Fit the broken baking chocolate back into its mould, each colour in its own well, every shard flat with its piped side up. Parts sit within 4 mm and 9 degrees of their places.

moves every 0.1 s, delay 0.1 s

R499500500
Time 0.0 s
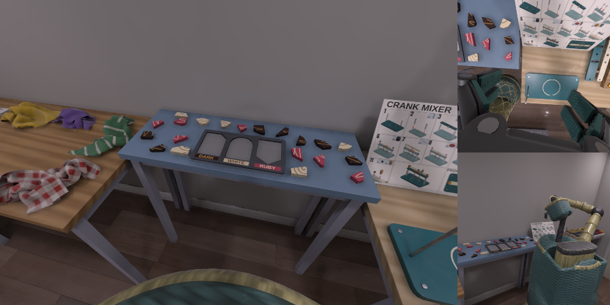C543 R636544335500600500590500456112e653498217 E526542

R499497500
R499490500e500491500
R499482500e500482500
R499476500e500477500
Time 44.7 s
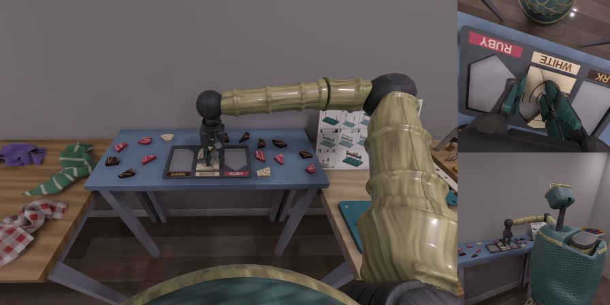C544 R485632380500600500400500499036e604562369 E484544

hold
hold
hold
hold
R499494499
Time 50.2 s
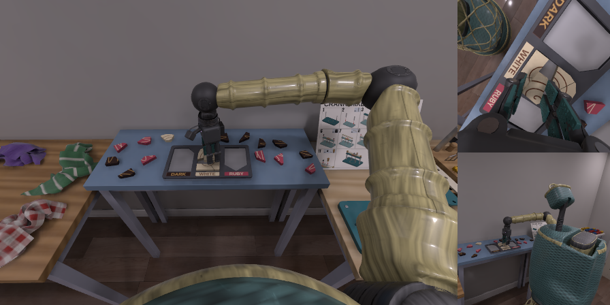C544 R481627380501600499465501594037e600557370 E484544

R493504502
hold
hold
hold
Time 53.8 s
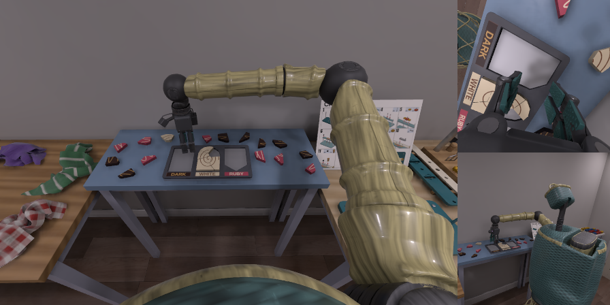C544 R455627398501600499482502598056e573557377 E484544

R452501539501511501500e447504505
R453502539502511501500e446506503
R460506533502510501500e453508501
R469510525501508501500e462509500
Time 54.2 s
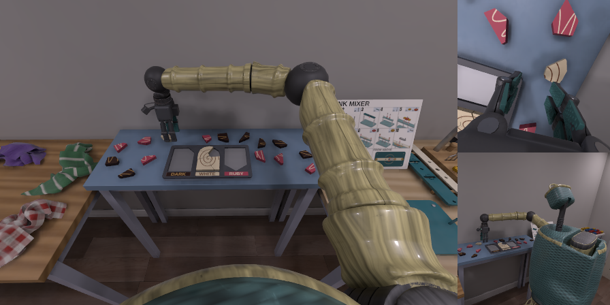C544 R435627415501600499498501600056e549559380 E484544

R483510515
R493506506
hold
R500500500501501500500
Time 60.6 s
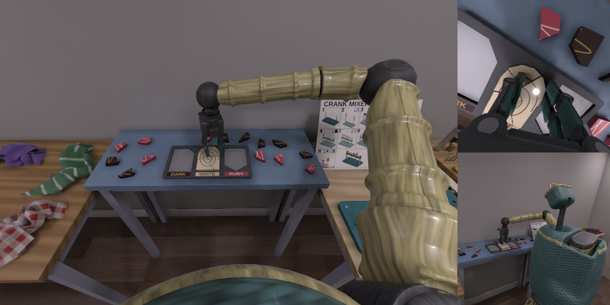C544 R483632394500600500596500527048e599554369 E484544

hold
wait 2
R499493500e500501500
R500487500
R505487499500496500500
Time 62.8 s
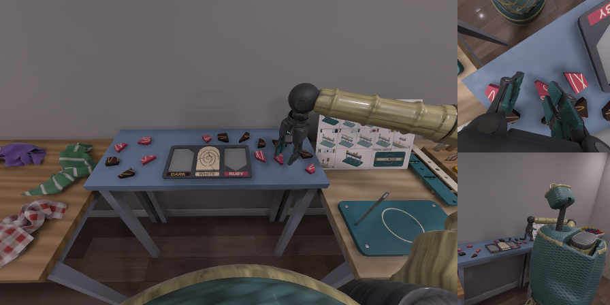C544 R556627379500600500425500567048e661569319 E484544

R543504491499463499500
R536508492499468499500
R524508495500478499500
R510506498
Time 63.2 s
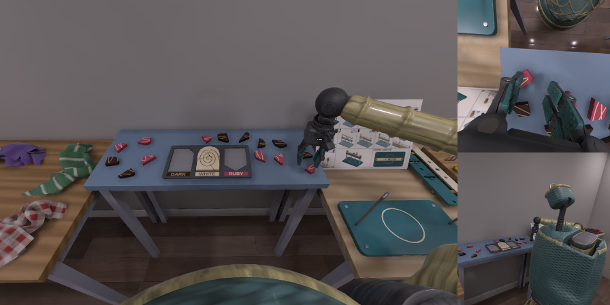C544 R575629375500600499401500517048e670575302 E484544

R501503500500498500500
hold
hold
R500504499500499499500
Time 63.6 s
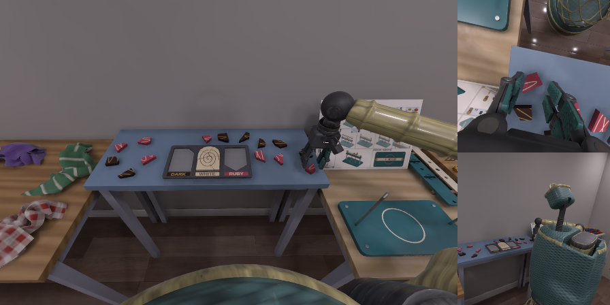C544 R578631375500600499400500509048e671576299 E484544

R499508500
R499510500500499500500
R499509500
R500507500
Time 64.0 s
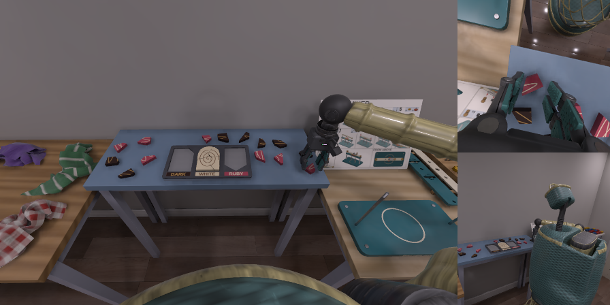C544 R578634375500600499400500507048e671576300 E484544

R499505500
hold
hold
R500499500500499500496
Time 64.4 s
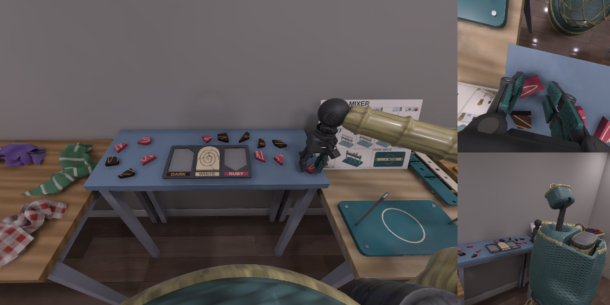C544 R578636375500600499400500507048e671576300 E484544

R500500500
R500500500500500500500
R499500499
R499500499500500500487
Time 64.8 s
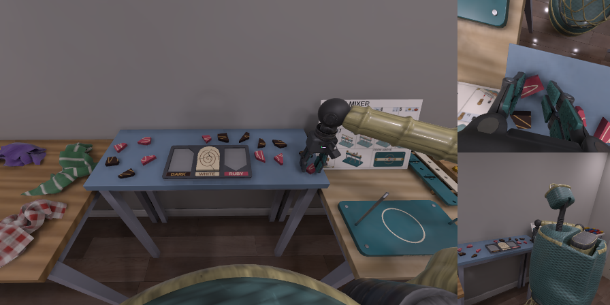C544 R578636375500600499400500506044e671576300 E484544

hold
hold
hold
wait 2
R500486500
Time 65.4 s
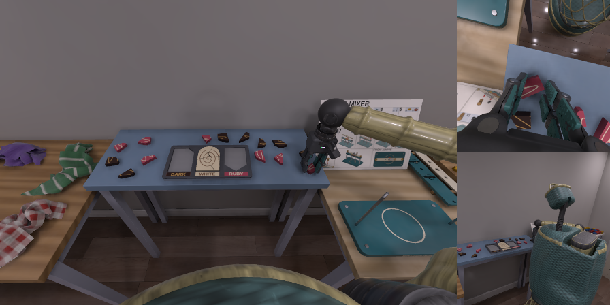C544 R578636375500600499400500506036e671576300 E484544

R499474500500501500500
R495474501500505500500
R489481503500510500500
R477490508500522500500
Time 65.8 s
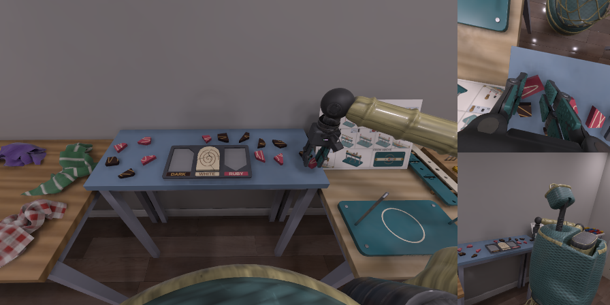C544 R576627375500600500401500512036e671575300 E484544

R466496512500534500500
R460499515500539500500e479487540
R459500515500541500500e477488540
R458500514500543500500e475489540
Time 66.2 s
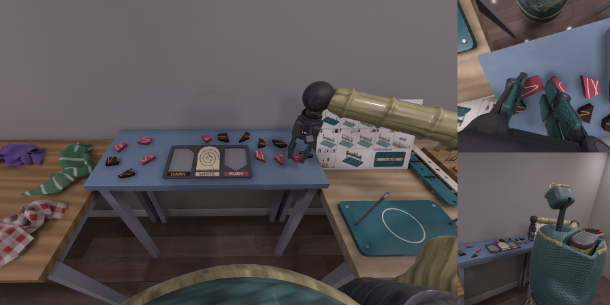C544 R562626381500600499419501558036e664570314 E484544

R457499515501544501500e472488539
R456499515500544501500e471489538
R456499515500544500500
R456500515500545500500
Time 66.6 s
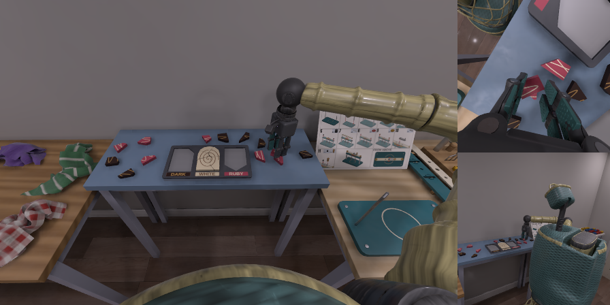C544 R543626388500600499471501596036e652565331 E484544

R457500515501545500500e467489533
R457500514501544501500e466491531
R458501514501543501500e466492529
R464506513500537500500e470496525
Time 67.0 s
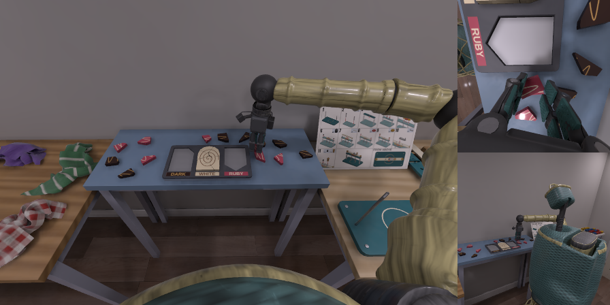C544 R524626394500600500537500593036e637560347 E484544

R471511510500530500500
R484510506500518501500
R494506502501507501500
hold
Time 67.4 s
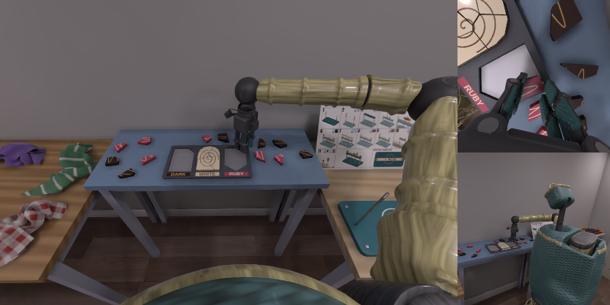C544 R514630398500600500568500573036e626558355 E484544

R500501499
hold
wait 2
R500500500
R500502500499500500500
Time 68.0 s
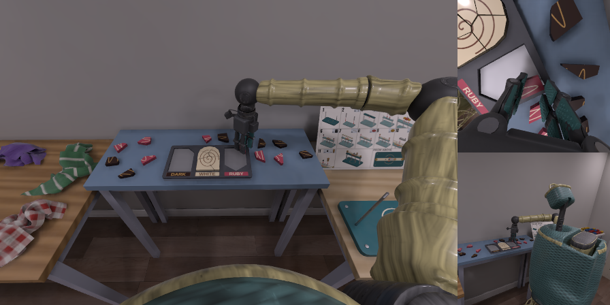C544 R514631398500600500569500573036e626559355 E484544

R500504499
R499504499
R500504500
R501504502
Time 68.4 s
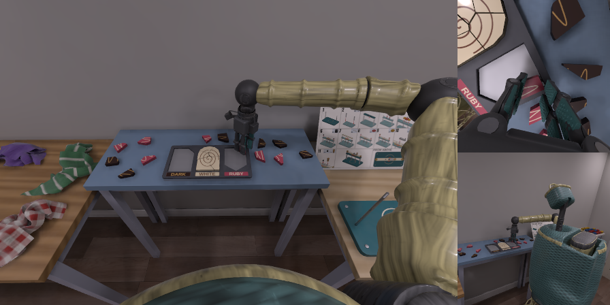C544 R514632398500600499569501573036e626559355 E484544

hold
R500501500
hold
hold
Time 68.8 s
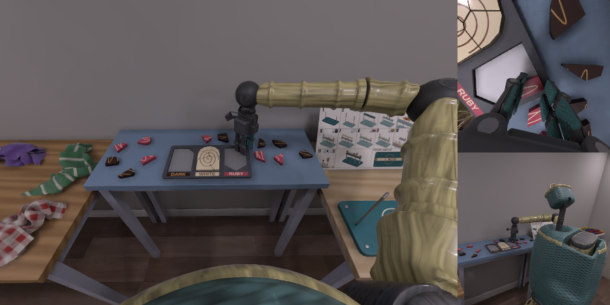C544 R515633398500600499569501573036e626560355 E484544

R500499500500500500510
R500499500500500500506
hold
hold
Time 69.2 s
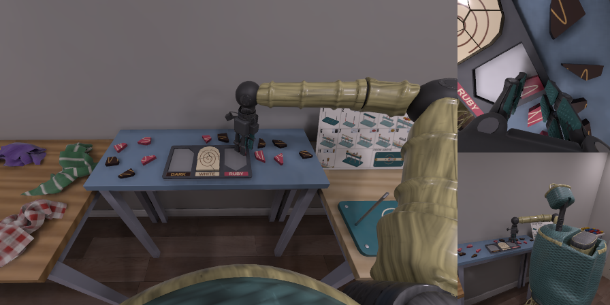C544 R515633398500600499569501573045e626560355 E484544

hold
hold
R499492499
R500484499500501500506e502497498
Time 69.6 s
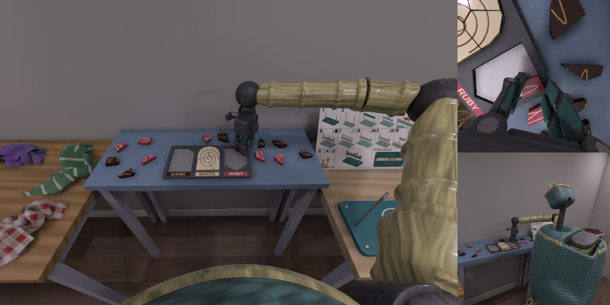C544 R515633398500600499569501573042e626559355 E484544

R505483498500504500500
R514489495500510500500
R530494490500523500500
R545498485500535499500e538506469
